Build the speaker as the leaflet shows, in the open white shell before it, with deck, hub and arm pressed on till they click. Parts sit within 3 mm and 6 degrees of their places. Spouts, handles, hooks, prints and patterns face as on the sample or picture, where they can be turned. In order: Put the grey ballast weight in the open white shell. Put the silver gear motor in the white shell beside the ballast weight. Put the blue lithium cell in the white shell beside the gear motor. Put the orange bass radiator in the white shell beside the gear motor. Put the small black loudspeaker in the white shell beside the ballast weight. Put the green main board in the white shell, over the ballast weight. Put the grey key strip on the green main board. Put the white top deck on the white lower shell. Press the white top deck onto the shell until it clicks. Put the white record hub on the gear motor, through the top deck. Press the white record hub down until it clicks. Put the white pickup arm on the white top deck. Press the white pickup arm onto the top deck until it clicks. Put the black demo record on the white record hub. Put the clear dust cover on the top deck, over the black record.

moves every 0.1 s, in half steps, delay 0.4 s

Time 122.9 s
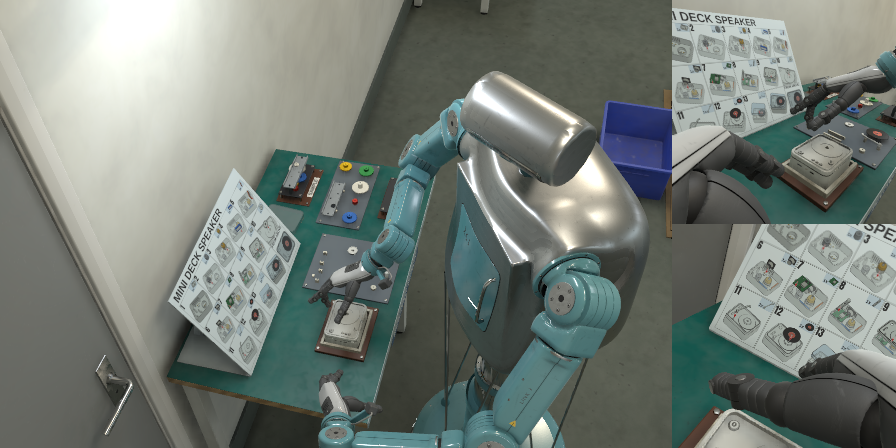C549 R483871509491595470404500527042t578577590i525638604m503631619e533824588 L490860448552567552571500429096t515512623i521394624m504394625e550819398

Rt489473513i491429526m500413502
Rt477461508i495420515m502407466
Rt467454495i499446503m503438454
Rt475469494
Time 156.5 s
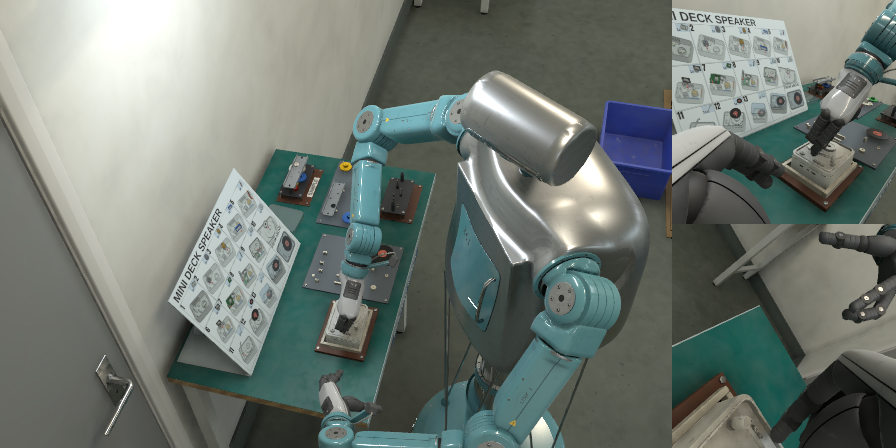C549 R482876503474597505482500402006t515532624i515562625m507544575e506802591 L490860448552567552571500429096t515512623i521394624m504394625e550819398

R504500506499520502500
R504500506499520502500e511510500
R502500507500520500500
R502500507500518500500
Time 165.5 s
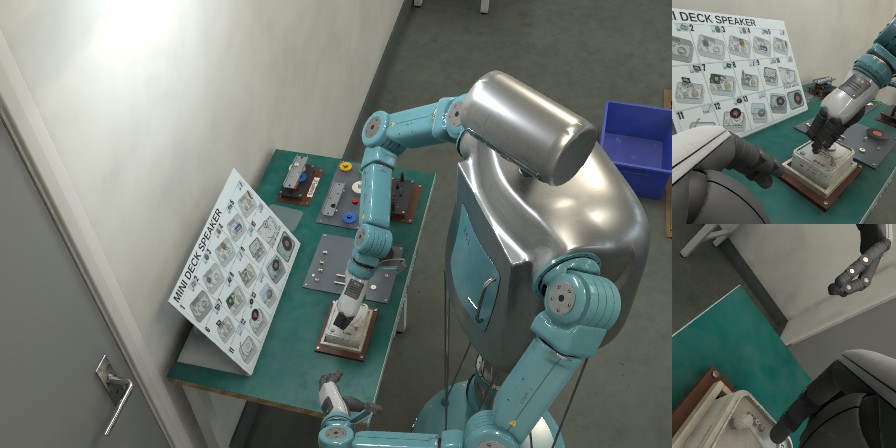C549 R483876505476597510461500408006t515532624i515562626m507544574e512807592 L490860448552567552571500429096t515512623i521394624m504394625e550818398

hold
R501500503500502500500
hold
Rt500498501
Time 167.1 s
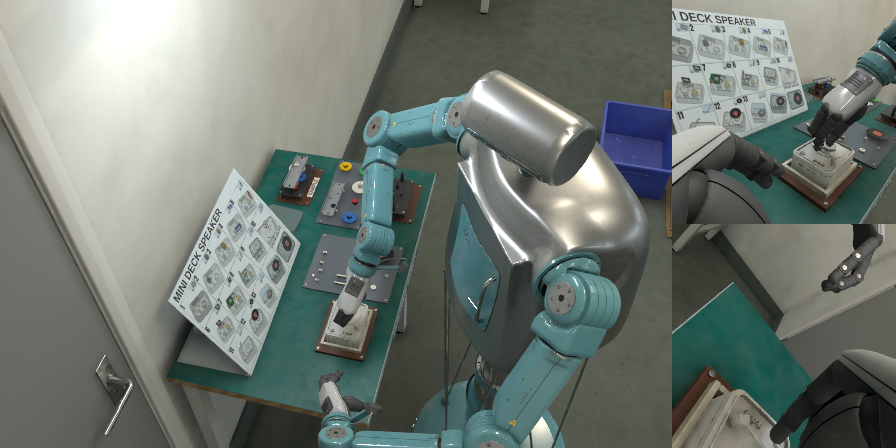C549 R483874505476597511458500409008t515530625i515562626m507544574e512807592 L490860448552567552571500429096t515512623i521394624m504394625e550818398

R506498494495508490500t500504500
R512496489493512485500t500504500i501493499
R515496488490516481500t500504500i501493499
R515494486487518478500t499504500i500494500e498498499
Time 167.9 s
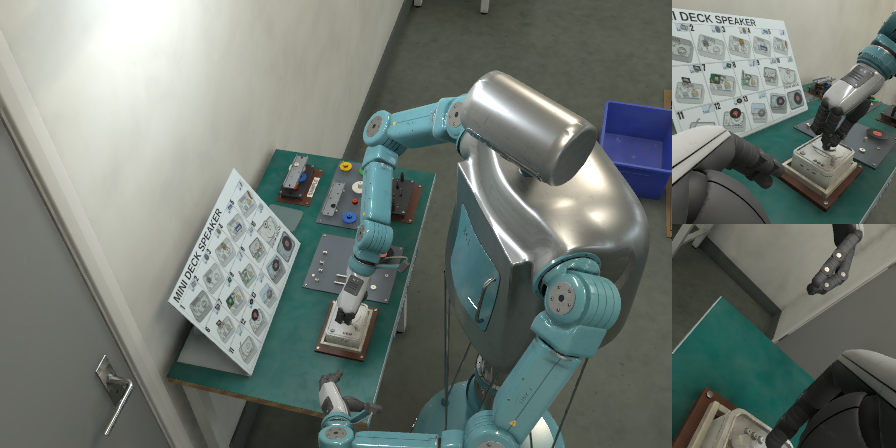C549 R486872503489599506449500414000t515537624i517554625m507544574e512807592 L490860448552567552571500429096t515512623i521394624m504394625e550818398

Rt500504498i501494498m500500497
R500500500t500504498
Ri500497499m500500497
Rt500505499i500499500
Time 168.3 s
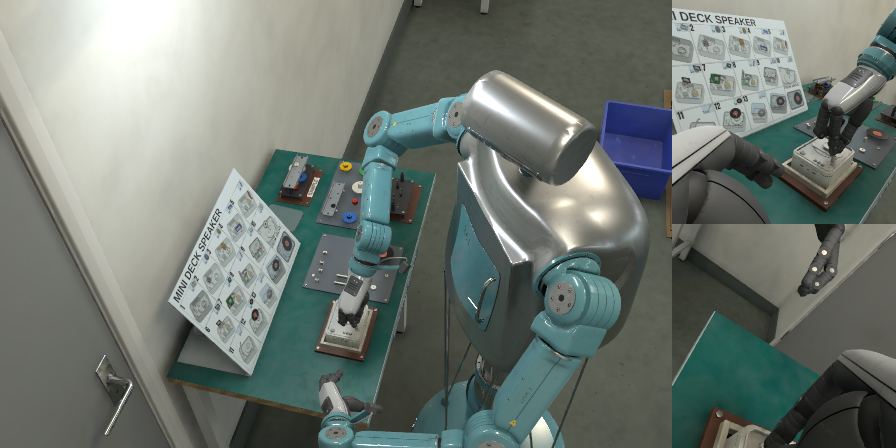C549 R489873501500600500442500419000t515540625i516552626m507544574e512807592 L490860448552567552571500429096t515512623i521394624m504394625e550818398

Rm500500501
Rt500506499
Rt501506498i501496499m500500499
R499506502
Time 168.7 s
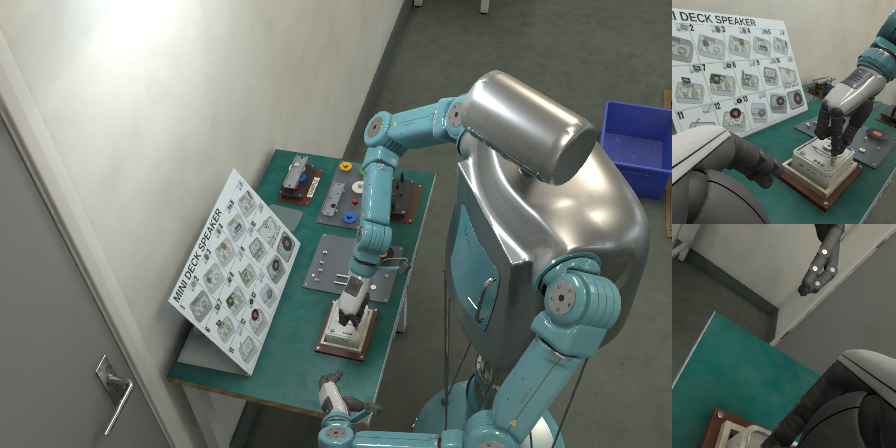C549 R489873501500600500442500419000t515538625i517549625m507544571e513808592 L490860448552567552571500429096t515512623i521394624m504394625e550818398

R499512502498498499500m500500497
R501516503i501496499
R501516503
R503520503t501507498i501494498
R505526504t501508498m500500498
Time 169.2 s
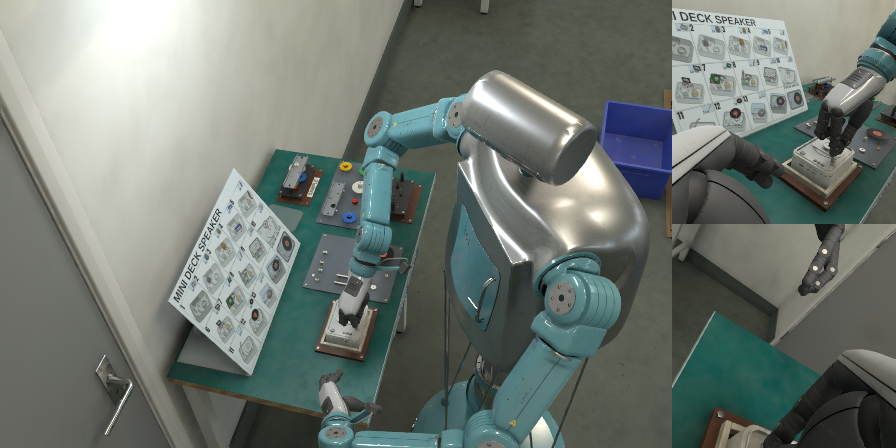C549 R489874501500600500442500419000t515540624i517551626m507544570e513808592 L490860448552567552571500429096t515512623i521394624m504394625e550818398

R504532506m500500497
R504536508t501508498i500494498
R503538510m500501498
R503538510
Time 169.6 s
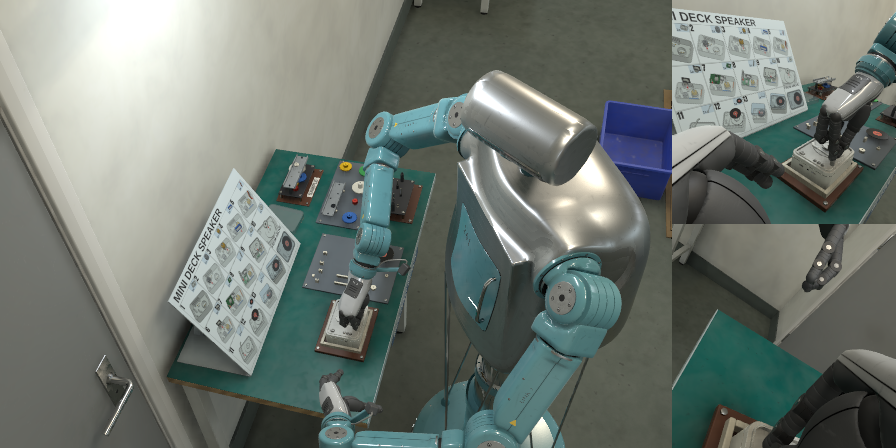C549 R489875501499600498443498418000t515541624i518550625m507544569e513808592 L490859448552567552571500429096t515512623i521394624m504394625e550818398

hold
hold
R501522509m500500499
R501506509t503503499i501496499m500499501
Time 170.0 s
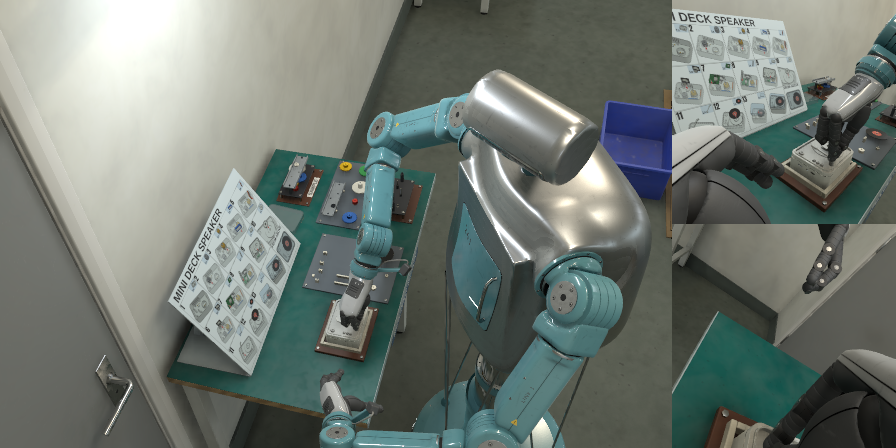C549 R489875501499600498443497418000t513542624i517551626m507544566e514809592 L490859448552567552571500429096t515512623i521394624m504394625e550818398

R501494509t503496500i500503500m500499505
R502484507t502492501i499508500m500500506
R501484503i499509500m500500506
Rt501495500m500500505
hold
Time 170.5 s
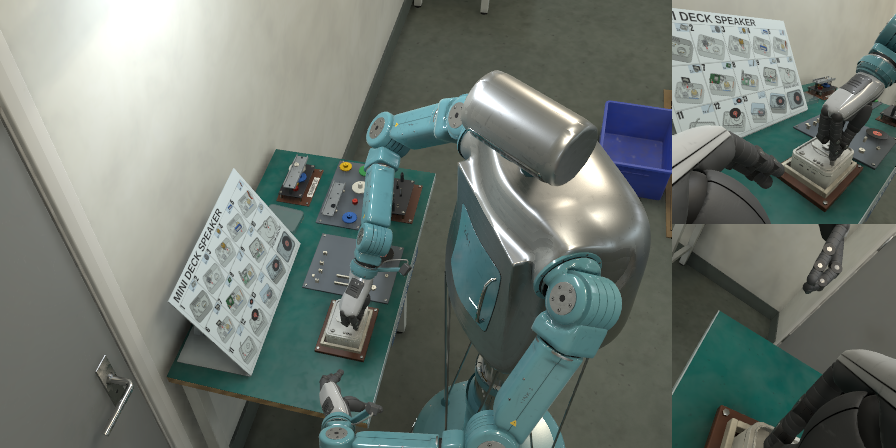C549 R489875501500600499443499418000t513542624i517551626m507545565e514808592 L490860448552567552571500429096t515512623i521394624m504394625e550819398

hold
hold
Rt500495501i499507501
Rt499481503i498521502
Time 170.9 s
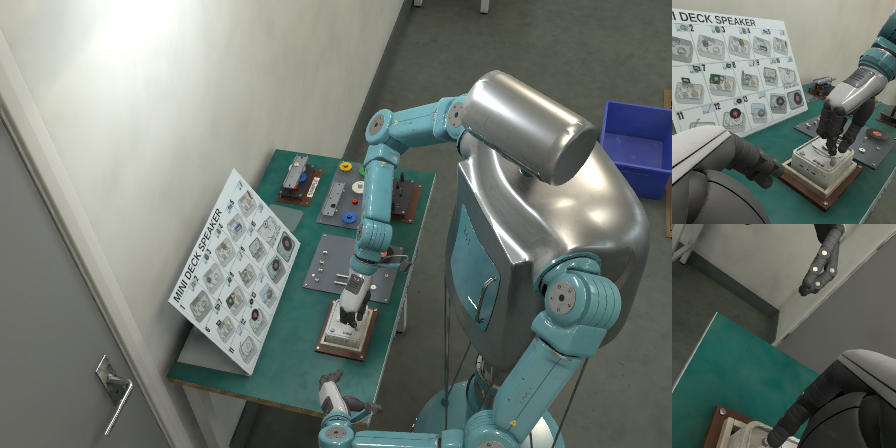C549 R489873502500600499442499418002t515534625i516559626m507544573e513807593 L490860448552567552571500429096t515512623i521394624m504394625e550818398

Rt500466501i499536500
Rt500461498i500537497
Rt500470496i501526496
hold
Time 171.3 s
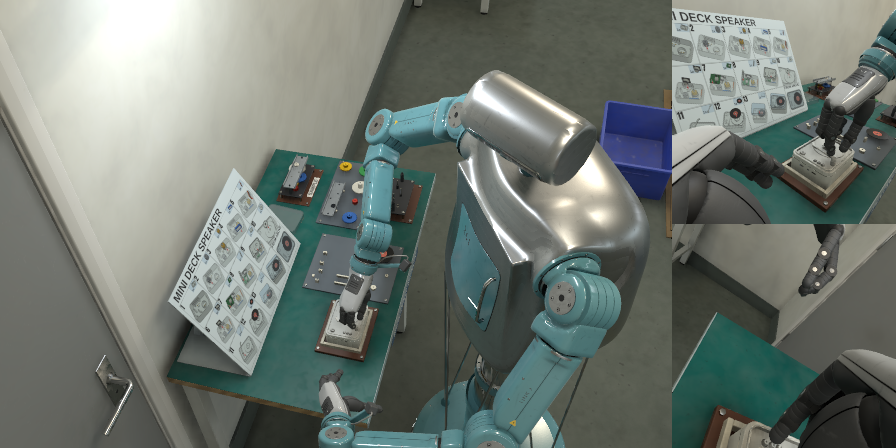C549 R489873502500600499442499418012t515528625i515568627m507544574e513807593 L490860448552567552571500429096t515512623i521394624m504394625e550818398

Rt500494498
hold
R500500500500502500500t500506501i500498501
R499498502500508500500t500512502i500492502
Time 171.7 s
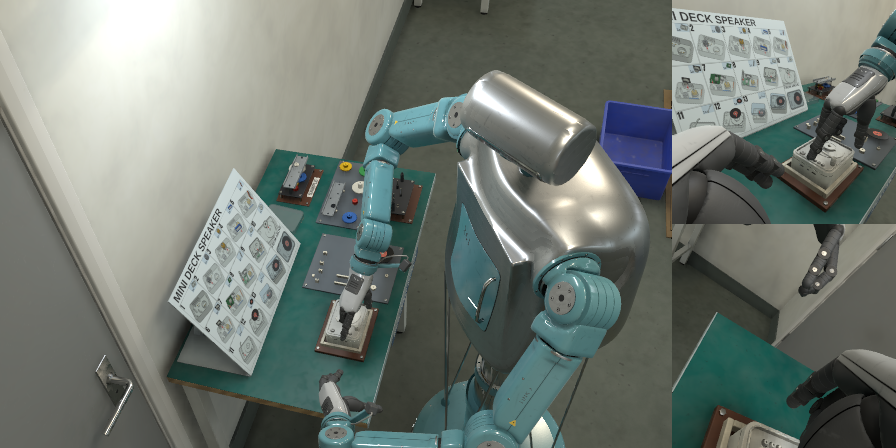C549 R490873502500600499442499418070t515490624i515605624m507544574e513807593 L490860448552567552571500429096t515512623i521394624m504394625e550818398

R499496504500518500500t500515501i500489502
R497498508500528500500t500514495i500488501
R495498507500534500500t500511492i500489495
R497500508500538500500t501511484i500490491e514520490
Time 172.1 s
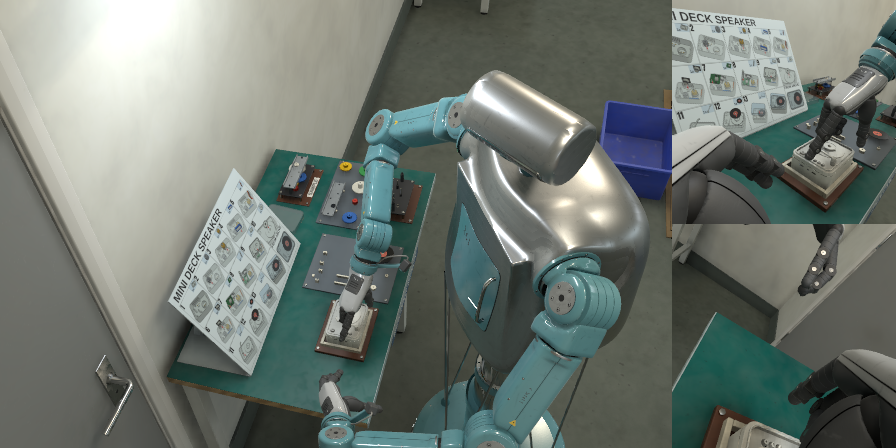C549 R489873502500600499441499419068t515491624i515605624m507544574e513807593 L490860448552567552571500429096t515512623i521394624m504394625e550818398

R497500508500538500500t501509486i500489484
R497502509502538501500t501511490i501489486
R495500509502538501500t500504496i501490491
R497500509500538500500t500503498i501497496
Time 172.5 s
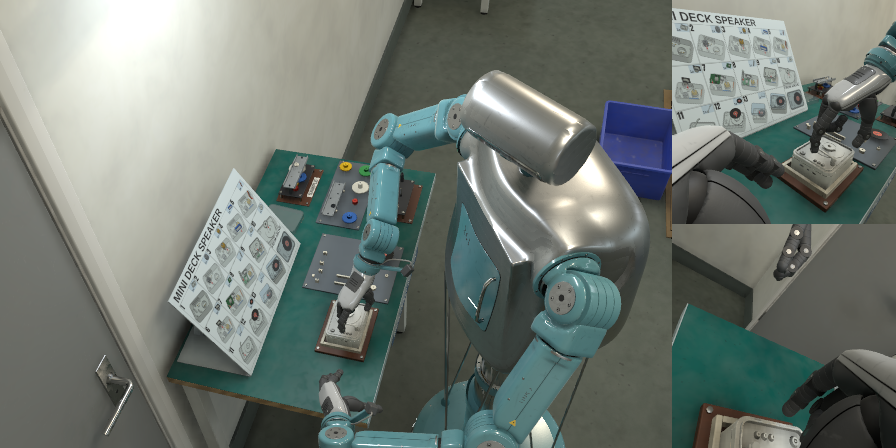C549 R489872504500600499426499433042t515509619i515588624m507544574e516810593 L490860448552567552571500429096t515512623i521394624m504394625e550818398

R497500508500538500500t500502499i500497499
R497500508500538500500i500497499
R497500508500538500500t501510498i502490497m500500498
R497500509500538500500t500501500i500499500m499500500
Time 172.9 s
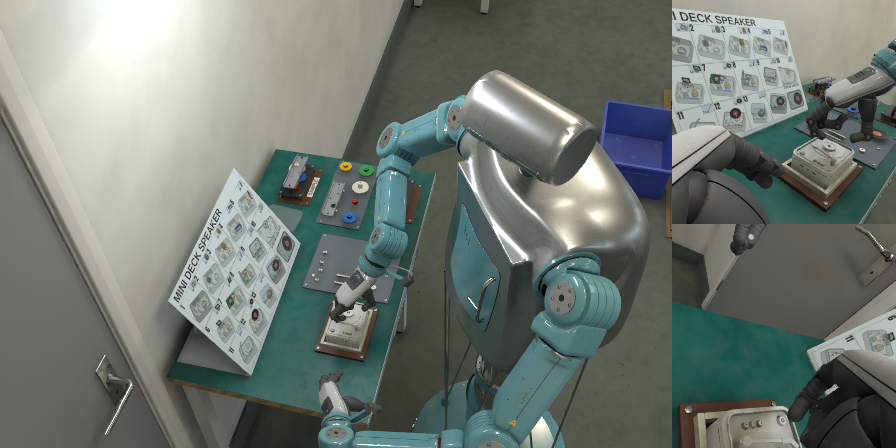C549 R488872506500600499410500457025t516519607i516575608m507544574e520815590 L490860448552567552571500429096t515512623i521394624m504394625e550818398

R495502509502538501500t501508498i501492498m500500498e508520473
R495502507502538501500t500496501i499504502m500500501e504520470
R497500508500538500500
R497500509500538500500
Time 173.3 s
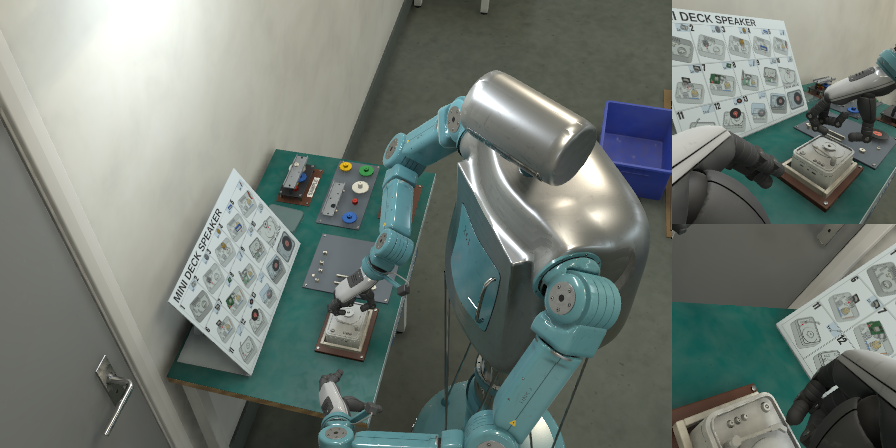C549 R487872507500600499401500483017t517524606i517569606m507544573e523820586 L490860448552567552571500429096t515512623i521394624m504394625e550818398

R497500509500538500500
R497500509502538501500i500501500
R497500508503538499500
R495500507500538500500
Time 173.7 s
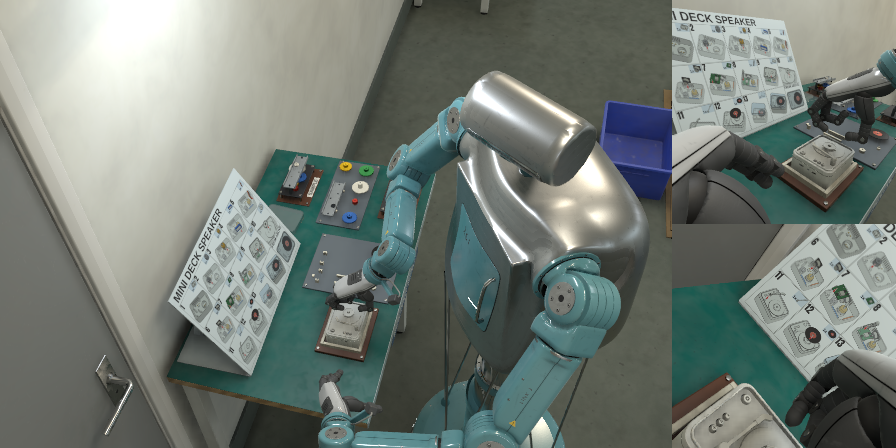C549 R487872509500600499401500512020t517522606i517571607m506544574e525825580 L490860448552567552571500429096t515512623i521394624m504394625e550819398

R495500507500538500500e504512470
R497500509500538500500e503510469
R497500509500538500500e504510470
R497508508500536500500
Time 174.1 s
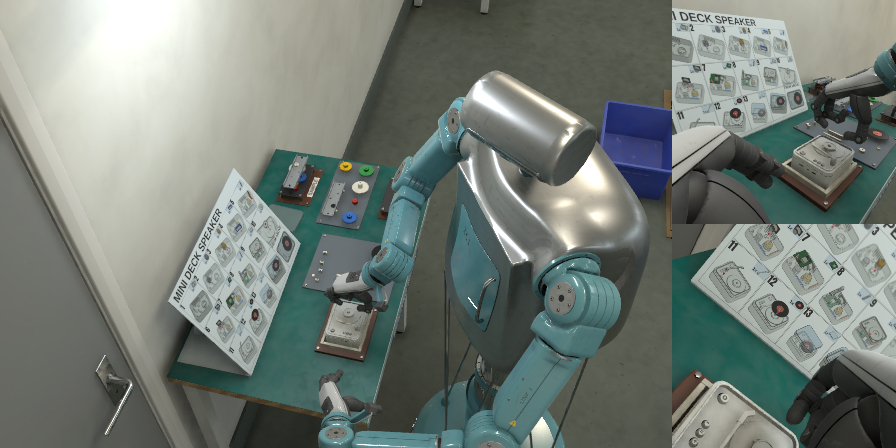C549 R486872511500600500408500539022t517521606i517572608m506544574e528829573 L490860448552567552571500429096t515512623i521394624m504394625e550819398

R496514505500532500500
R499526504502522501500e517510476
R499532504
R499522502
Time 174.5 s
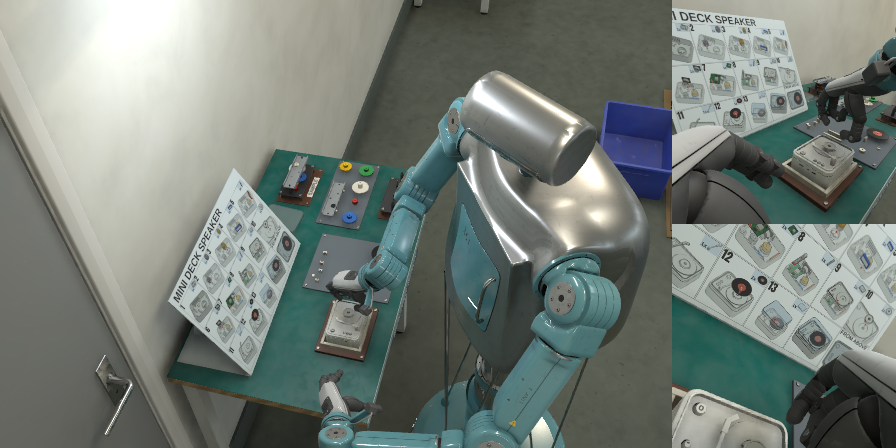C549 R485872513500600499423501563022t517521606i517572608m506544574e529831567 L490860448552567552571500429096t515512623i521394624m504394625e550819398

R500508500
hold
hold
R500510500
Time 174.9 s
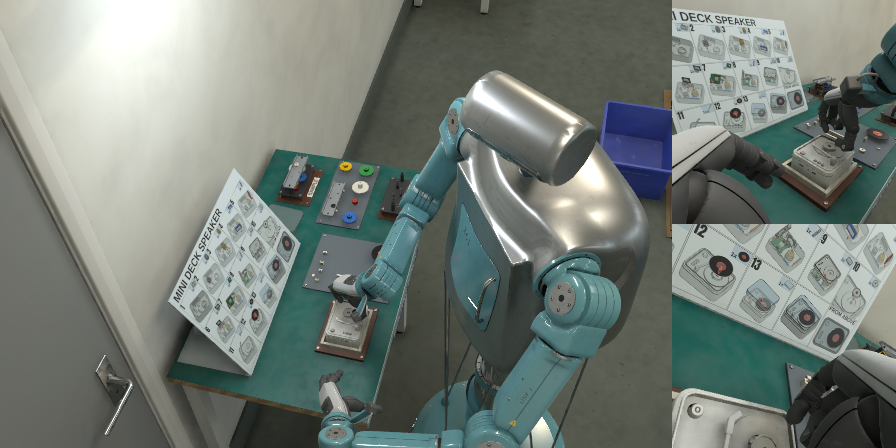C549 R485878514500600500432500573022t517521606i517572608m506544574e532833562 L490860448552567552571500429096t515512623i521394624m504394625e550818398

R500518500
R500520500
R500514500
R500508500
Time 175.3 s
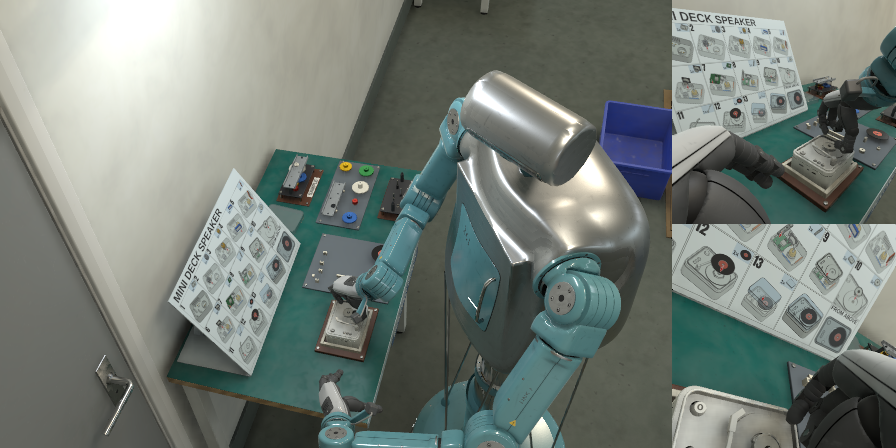C549 R485879514500600500431500573022t517521606i517572608m506544574e532833562 L490860448552567552571500429096t515512623i521394624m504394625e550818398

hold
hold
hold
Rt500505500i500495500
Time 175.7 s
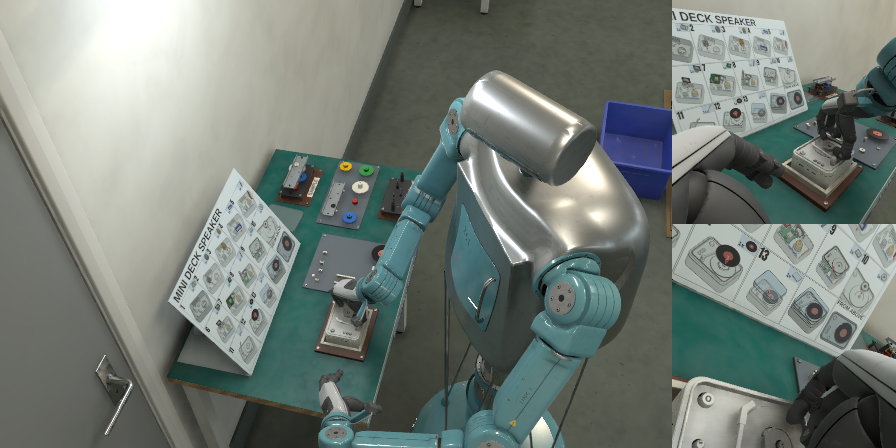C549 R485882514500600500431500573022t517521606i517572608m506544574e533833562 L490860448552567552571500429096t515512623i521394624m504394625e550818398

hold
Ri501495500
Ri501495500
Rt501501500i501495500
Rt500502500i500495500
Rt500503500i500495500
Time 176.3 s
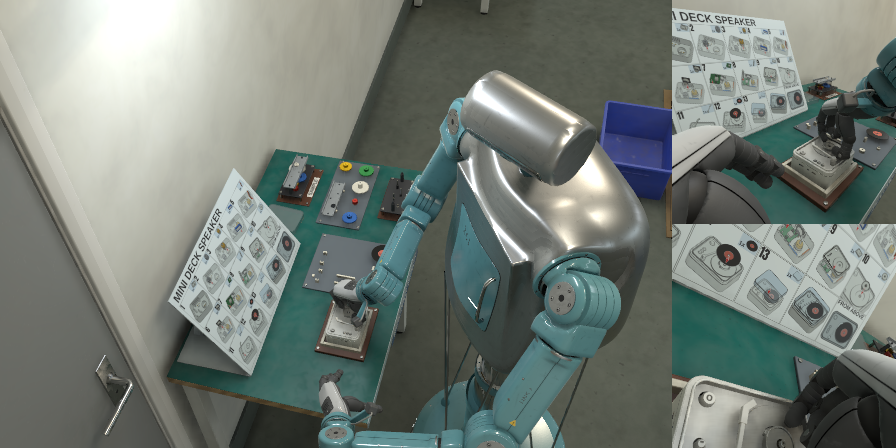C549 R485882514500600500431500573016t517525606i517568608m506544574e533833562 L490860448552567552571500429096t515512623i521394624m504394625e550818398

Rt500500499i500499500
Rt500502498i500497498m500500498
Ri501497498m500500497
Rt501504499i501496498m500500497
Rm500500497
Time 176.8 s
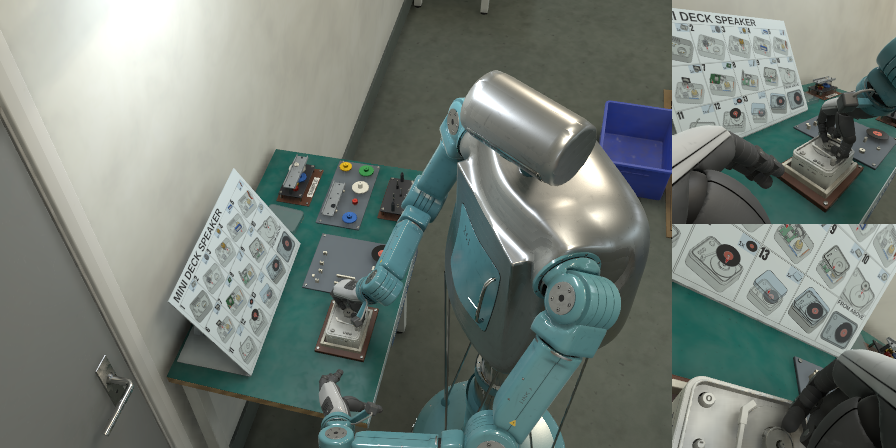C549 R485882514499600500431500573012t517527607i518563608m506544574e533833562 L490860448552567552571500429096t515512623i521394624m504394625e550818398

Rt500502500m500500497
R500502500t500502499m500500497
Rm500500497
R500502500501504498500m500500497
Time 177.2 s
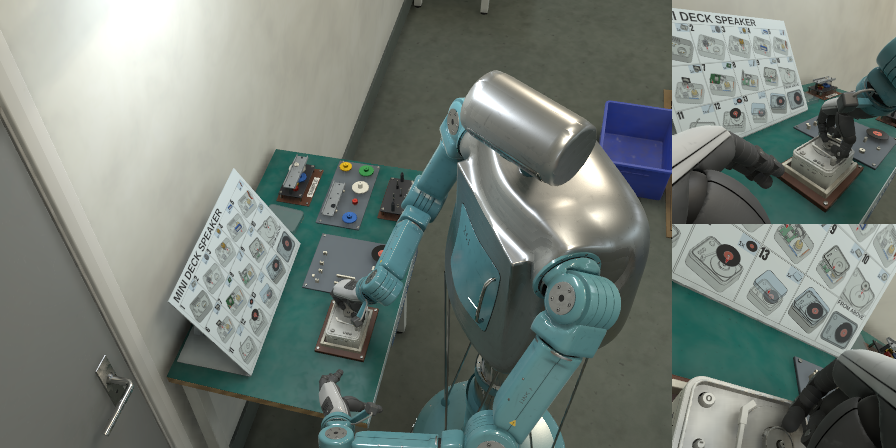C549 R485882514500600500431500573011t517527606i518564608m506544571e533833562 L490860448552567552571500429096t515512623i521394624m504394625e550818398

R500502500501508498500m500500497
R500502500500512500500
R500502500500514500500
R500502500500516500500
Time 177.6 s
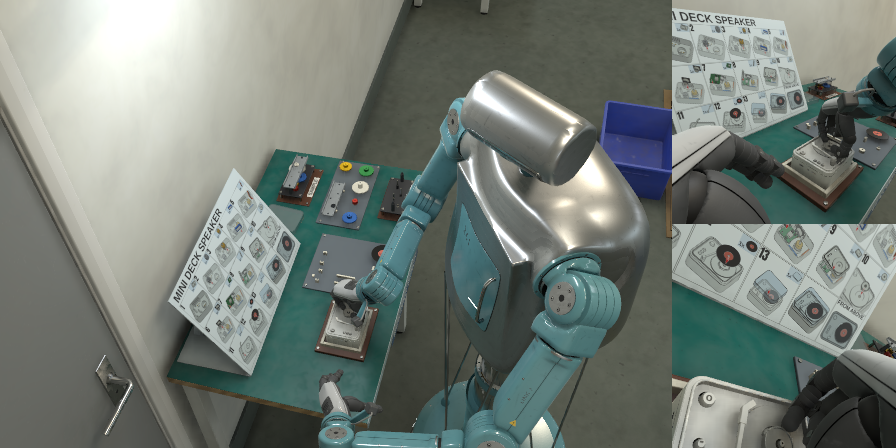C549 R485882514500600500431500573011t518528607i518564608m506544568e533833562 L490860448552567552571500429096t515512623i521394624m504394625e550818398

R500502500500514500500
R500502500500510500500
hold
hold
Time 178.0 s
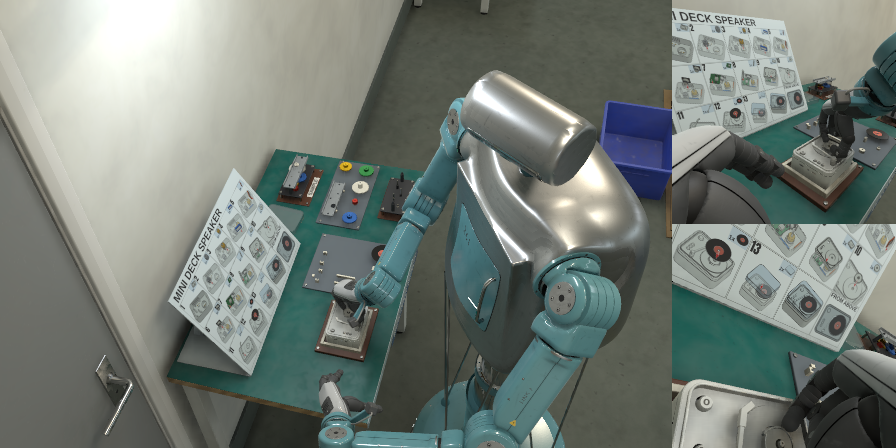C549 R485882514500600500438500579011t518528607i518564608m507544565e534834558 L490860448552567552571500429096t515512623i521394624m504394625e550818398

Ri501496499
Rt500501500i500499500
Rt500499500i500501500
Rt500498500
